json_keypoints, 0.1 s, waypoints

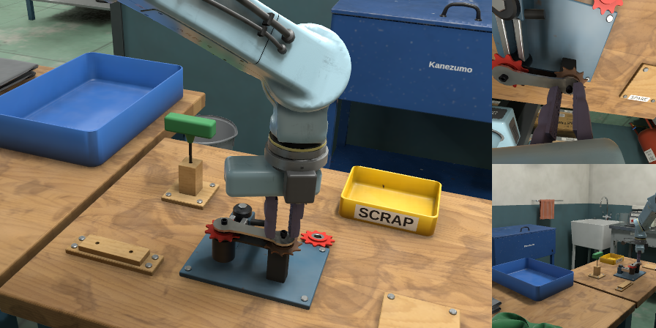R 525 -320 888, 0 0 -100, 42 -91 0, 17. Camera -14 -439 1272, 83 27 -48, 33 -94 4
{"arm": {"points": [524.6, -320.5, 1007.6, 517.3, -303.2, 887.7, 532.6, -336.6, 887.6]}}

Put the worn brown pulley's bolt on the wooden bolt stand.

{"arm": {"points": [519.4, -319.5, 1008.3, 528.5, -303.4, 888.4, 510.4, -335.3, 888.3]}}
